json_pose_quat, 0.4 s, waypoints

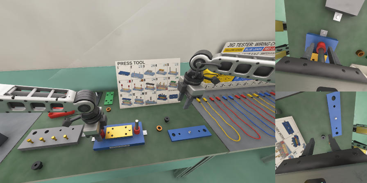R 427 -263 149, 0 0 -100, -100 -2 0, 46. L 365 140 51, 0 0 -100, 100 2 0, 46. Base. Camera 125 -9 478, 78 -8 -62, -10 -99 0
{"right": {"position": [0.427, -0.263, 0.149], "rotation": [0.000, 0.714, -0.700, 0.001], "gripper": 0.046}, "left": {"position": [0.365, 0.140, 0.051], "rotation": [0.001, -0.701, -0.714, -0.002], "gripper": 0.046}, "base": [0.000, 0.000, 0.000]}

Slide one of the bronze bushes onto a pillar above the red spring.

{"right": {"position": [0.396, -0.186, 0.088], "rotation": [0.001, 0.714, -0.700, 0.001]}, "left": {"position": [0.365, 0.140, 0.108], "rotation": [0.000, -0.701, -0.713, -0.002]}}
